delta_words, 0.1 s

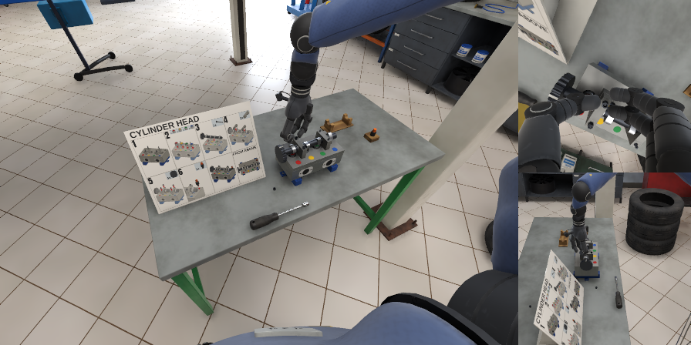R 128 566 664, 0 100 0, 62 0 79, 11, tips 0 -18 159, 15 16 160, -15 16 160. Base. Head -12 49. Camera 1541, 0 76 65, 100 0 0

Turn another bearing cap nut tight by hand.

R near 1 cw 1 close 6t500505500i500495500m500495500 B500500500
